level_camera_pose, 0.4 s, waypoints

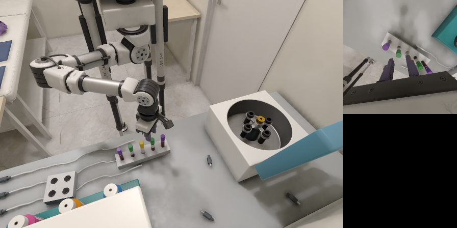R -62 626 412, 0 100 -1, -40 0 -92, 32. Base. Camera 775, 2 77 64, 100 -3 0
R485657353500600499460500408032 B500500500

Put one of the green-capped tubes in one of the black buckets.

R485668354500600499460499408032
